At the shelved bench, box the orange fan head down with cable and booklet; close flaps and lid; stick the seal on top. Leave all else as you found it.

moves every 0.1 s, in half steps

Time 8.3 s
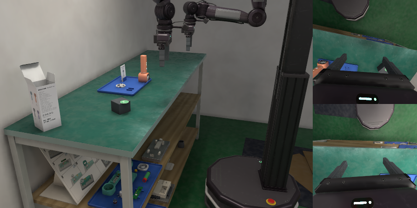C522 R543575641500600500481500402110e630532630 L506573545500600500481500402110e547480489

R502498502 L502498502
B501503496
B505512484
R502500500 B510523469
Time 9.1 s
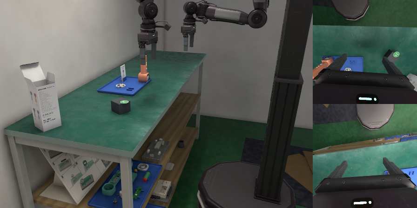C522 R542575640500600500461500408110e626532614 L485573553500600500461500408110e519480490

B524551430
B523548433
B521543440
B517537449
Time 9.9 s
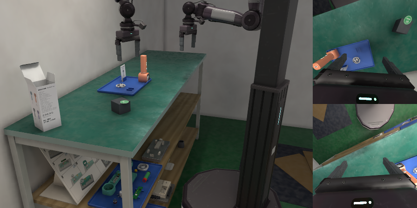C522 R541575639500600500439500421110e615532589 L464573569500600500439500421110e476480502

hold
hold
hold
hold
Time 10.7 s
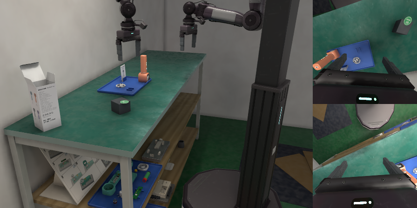C522 R541575639500600500439500421110e615532590 L465573569500600500439500421110e477480501

hold
R502508500e494508504 L502508500e500510506
R500522500e496522504 L502522500e500524504
R502534500e496536504 L502534500e500536504
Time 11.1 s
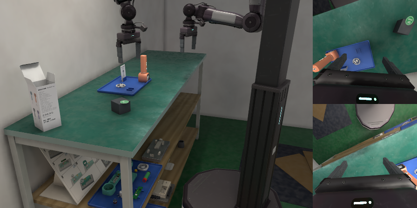C522 R541579639500600500439500421110e615534590 L465577569500600500439500421110e477482501

R502544500e498542504 L502542500e500542506
R504550500e500542506 L502550500e500546506
R504546500e498540506 L502544500e500544506
R502540500e496540504 L504538500e500540504
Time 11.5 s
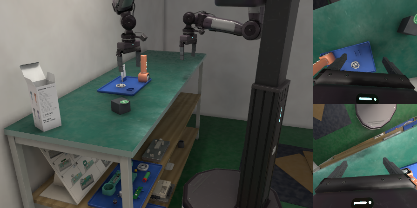C522 R541588639500600500439500421110e615543591 L465586569500600500439500421110e477492502

R502536500e494540502 L504536500e500540504
R502536500e494540502 L502536500e500540504
R502538500e496540504 L502538500e500540504
R502540500e496540504 L502538500e500540504
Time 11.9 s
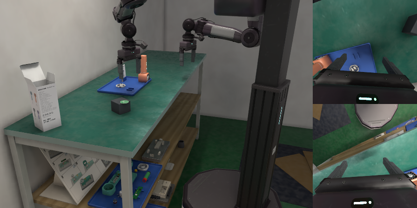C522 R541598639500600500439500421110e615552591 L465596569500600500439500421110e477500502

R502538500e496540502 L504536500e500540504
R502536500e496540502 L504536500e500540504
R502532500e494540500 L502530500e498538504
R502522500e492536499 L502520500e498532502
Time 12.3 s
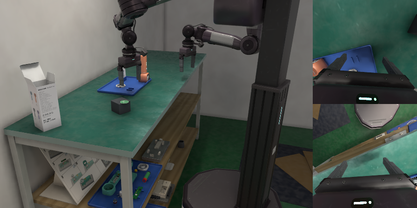C522 R541606639500600500439500421110e615561590 L465604569500600500439500421110e477509502

hold
hold
hold
hold
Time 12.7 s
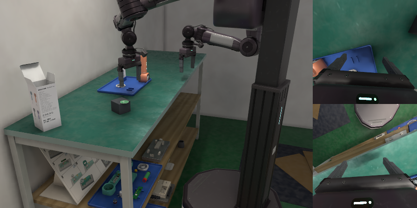C522 R541606639500600500439500421110e614563590 L465604569500600500439500421110e477511501

hold
L497496490502500502494
L488490477504500506500
L477480455507500510500
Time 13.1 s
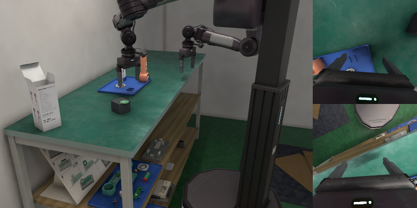C522 R541606639500600500439500421110e614563590 L463603566497600502439500421110e477510498

L468472436511502511500
L461468422513502515500
L457466417513502517500
L457464417513502517500
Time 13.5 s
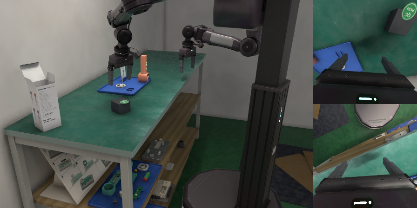C522 R541606639500600500439500421110e614563590 L454597551488599510438500422104e482503477

L457464417513502517500
L457464417515502517500
L457464417515502517500
L456462415513502517500
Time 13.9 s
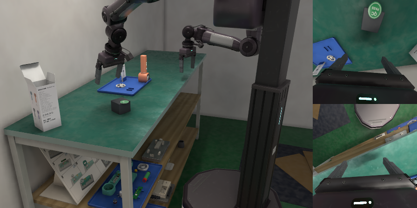C522 R541606639500600500439500421110e614563590 L443588530474594523436501423104e494494457

L456462415513502517500
L455462417515502517500
L457462417515502517500e556468460
L457462417513500517500
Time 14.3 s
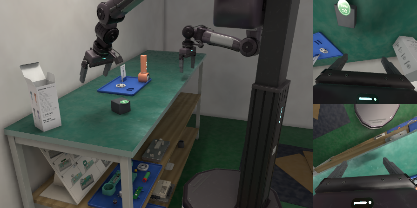C522 R541606639500600500439500421110e614563590 L432580511463587533435501424104e508485446

L457462417513500517500
L458462414513502517500
L456460415515502517500
L456460415515502517500
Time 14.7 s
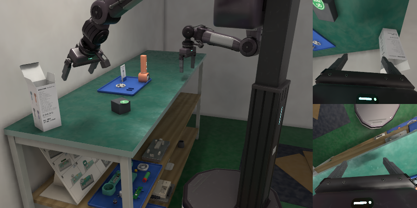C522 R541606639500600500439500421110e614563590 L422572493453577543434501425104e517480442

L456462415513502517500
L456462415513502517500
L457466421513500517500
L454494437513500515500
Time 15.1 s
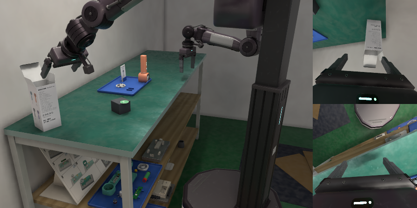C522 R541606639500600500439500421110e614563590 L411565474444566550433500426104e519479441

L451528461511500511500
L457552493505500508500
L471560514
L483548519
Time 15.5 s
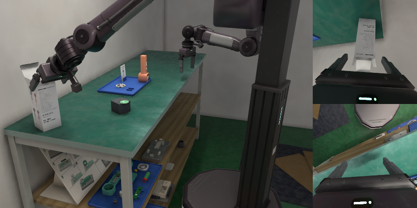C522 R541606639500600500439500421110e614563590 L403575473442562553432500426104e509487445

L493530512
L500512504
hold
hold
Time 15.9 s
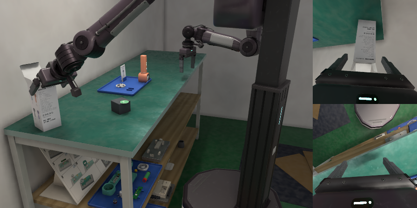C522 R541606639500600500439500421110e614563590 L402579474442562553433500426104e505489448

L502498502
hold
hold
L504496502
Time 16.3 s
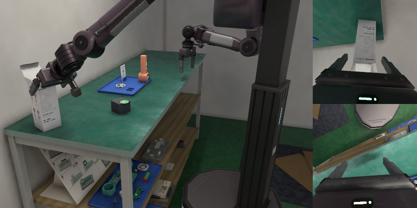C522 R541606639500600500439500421110e614563590 L402579474442562553433500426104e505489448

L506494502
hold
R504500500
hold
hold
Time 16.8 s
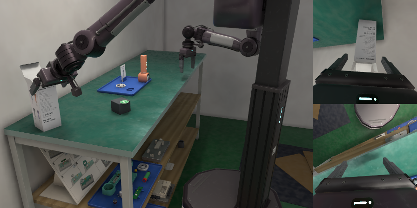C522 R541607639500600500439500421110e614563590 L402579474442562553433500426104e506489447

L498502504
L493508510
L485518517
L479524521
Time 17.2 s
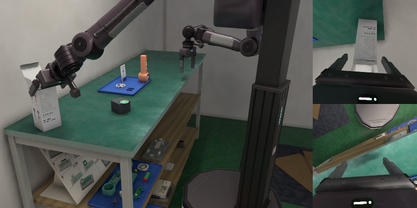C522 R541606639500600500439500421110e614563590 L400581476442562553433500426104e503491449

L478526525
L477524523500500500466
L485520517
L491512513
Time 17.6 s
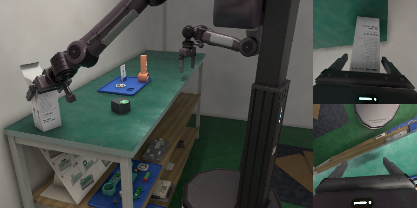C522 R541607639500600500439500421110e614563590 L395587481442562553433500426104e496495455

hold
hold
hold
hold
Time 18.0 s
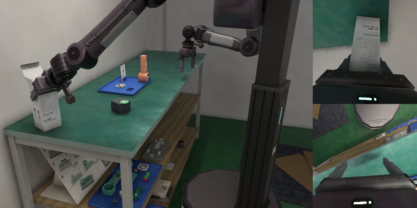C522 R541607639500600500439500421110e614563590 L394588482442562553433500426071e495496456

hold
hold
L510488501
L522480501
L548484501
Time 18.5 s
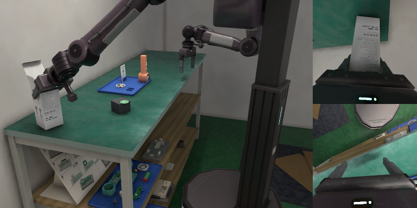C522 R541607639500600500439500421110e614563590 L396586482442562553433500426071e498494454

L574492503
L586496504
Re498500504 L590498504e552476465
L591498506e554480466
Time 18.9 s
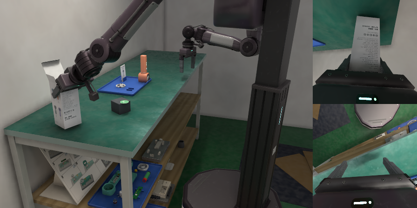C522 R541606639500600500439500421110e615563590 L416586482442562552433500426071e509487445

L589498506
L578500505
L564502504500500500533
L540506503
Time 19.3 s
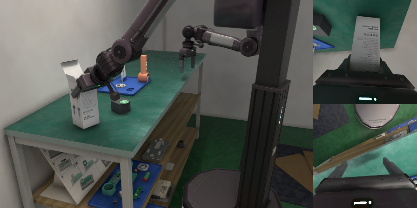C522 R541606639500600500439500421110e614563590 L431586483441562552433500426071e518483440

L520510501
L508508501
L502502500
hold
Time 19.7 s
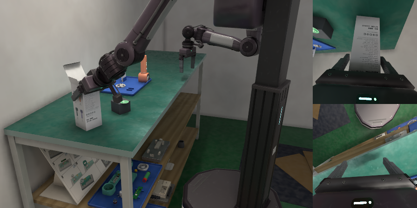C522 R541607639500600500439500421110e614563590 L432588483442562553433500426100e518483441

hold
hold
hold
L510490493
L519480485
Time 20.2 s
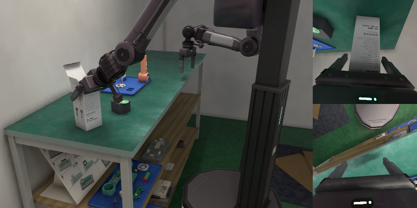C522 R541607639500600500439500421110e614563590 L432587483442562553433500426104e519482440

L532466474
L542450467
L542432465
L536418472
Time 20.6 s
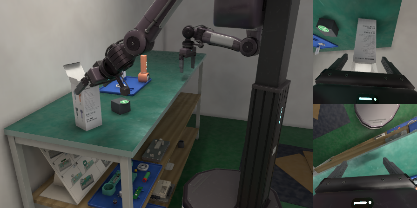C522 R541606639500600500439500421110e615563590 L439579477442562552433500426104e530474438

L529408482
L524404494500504500500
L524422529498510500500
L526446564496516498460
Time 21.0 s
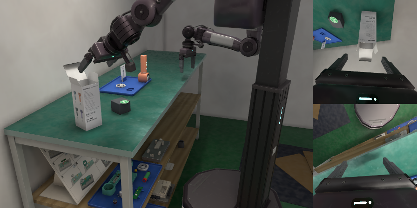C522 R541606639500600500439500421110e614563590 L446558476443562554431499428104e543462439

L526474591494520498460
L524494601492522499460
L525502605494522498500
L525504603494522496460
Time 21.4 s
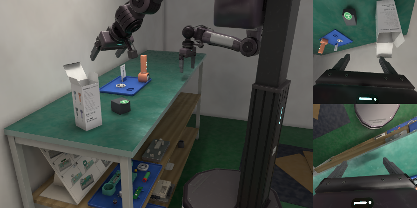C522 R541607639500600500439500421110e614563590 L450555494452566558421497438091e540458441

L527504603492522497473
L527504603492522499500
L527502603492522499500
L525502603492520499500
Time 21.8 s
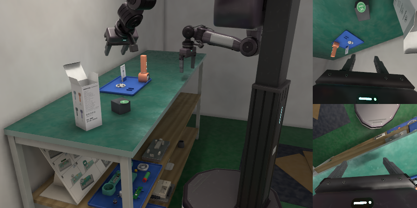C522 R541607639500600500439500421110e614563590 L455557517463570561412495453057e530461441

L525502603494520498500
L526502601494522496500
L526502601492522497500
L526504601492522499500
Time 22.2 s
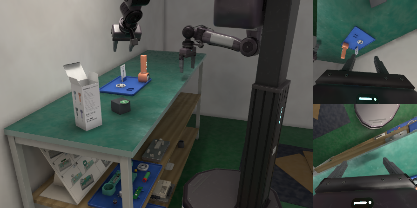C522 R541606639500600500439500421110e615563590 L461558542476575562405495470056e516470444

L526504601492522499500
L524502601492522499500
L525502603492522499500
L526502601492520499500
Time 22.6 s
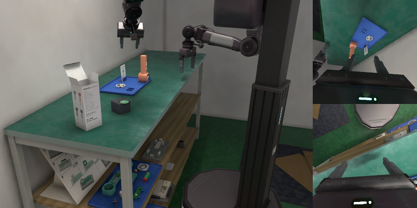C522 R541606639500600500439500421110e615563590 L466559565488579560401495487056e498490453

L526502601494520496500e428586589
L527502603494522496500
L527502603492522499500
L528504600492522499500
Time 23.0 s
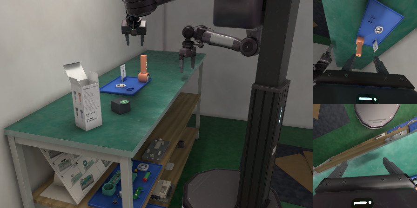C522 R541607639500600500439500421110e615563590 L471560587499582557400497503056e484506475

L528504600492522499500
L526504599492522499500
L526512595492520499500
L524524589494518498500
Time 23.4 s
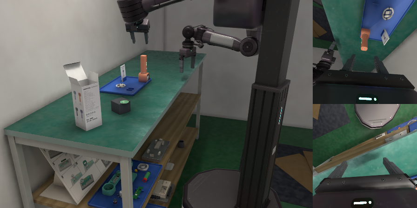C522 R541607639500600500439500421110e615563590 L477562609509586551402499520056e478512501

L518544563496514498500e499508574
L512558535498508500500
L505552512
L502534500
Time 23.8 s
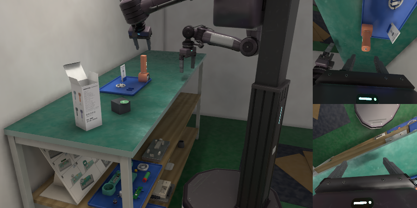C522 R541607639500600500439500421110e615563590 L479573618514587548404500527056e478515512

L502516498
hold
L502498500
hold
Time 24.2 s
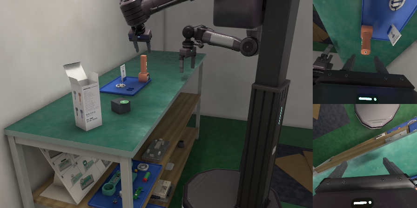C522 R541607639500600500439500421110e615563590 L479575618513587548404500527056e479516512

hold
hold
L502498498
L502498496
hold
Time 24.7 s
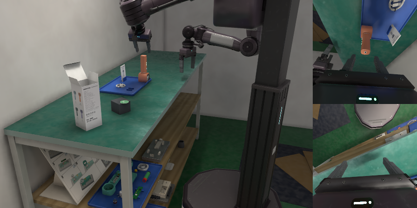C522 R541607639500600500439500421110e615563590 L479575618513587548404500527056e479516511

hold
hold
L502508500
L502516498500502500500
L502522498
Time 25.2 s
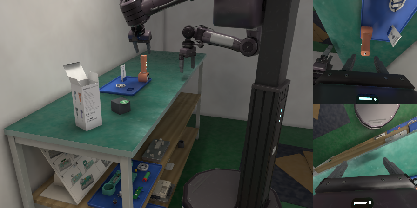C522 R541607639500600500439500421110e615563590 L479577618514587548404500527056e479517511

L502526498500500500460
L502524498500500500460
L502516498500502500460
L504508498500502500460
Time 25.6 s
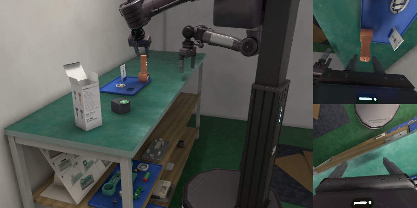C522 R541607639500600500439500421110e615563590 L479582617514587548404500528037e480518511

L504502500500500500463
hold
hold
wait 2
L502486500
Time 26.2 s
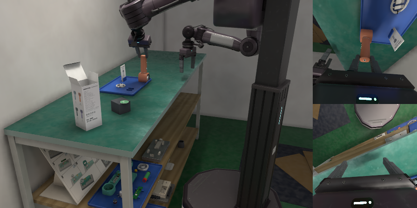C522 R541607639500600500439500421110e615563590 L479582617514587548404500528032e480519511

L502468500
L502438500
L504412498
L499398488500496502500
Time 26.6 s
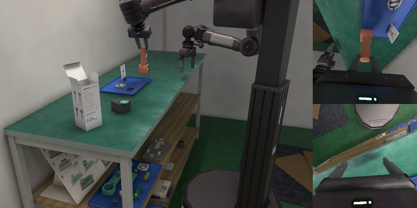C522 R541607639500600500439500421110e615563590 L479567617514587548404500528032e478514511

L496398474500492502500e483450483
L491414448502486500500e483434451
L485434423500480500500e493444420
L482454405500474500500e506466407
